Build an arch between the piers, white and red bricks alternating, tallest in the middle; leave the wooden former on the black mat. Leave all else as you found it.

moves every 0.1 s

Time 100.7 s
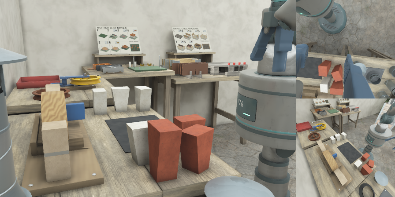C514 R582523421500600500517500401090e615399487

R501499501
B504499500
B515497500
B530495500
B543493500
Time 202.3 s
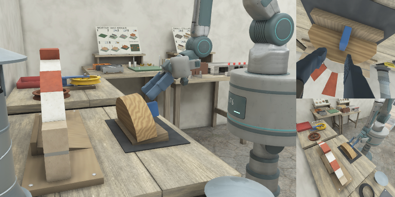C514 R498551479429567476533501406060e563416502

R501458501
R500466500
R500477500
R500487500
hold
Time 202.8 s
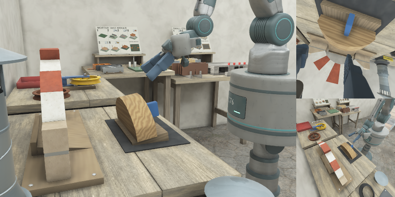C514 R499536479430567476533500406089e578405508

hold
hold
hold
hold
hold
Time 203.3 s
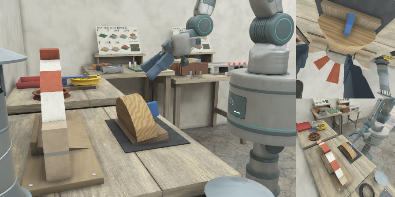C514 R498535479429567476533500406089e578405508

hold
hold
hold
hold
hold
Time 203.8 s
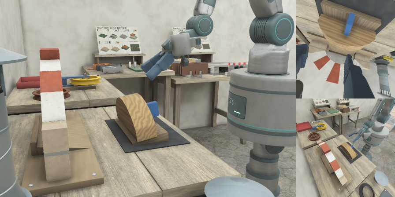C514 R498536479429567476533500406089e578405508

done
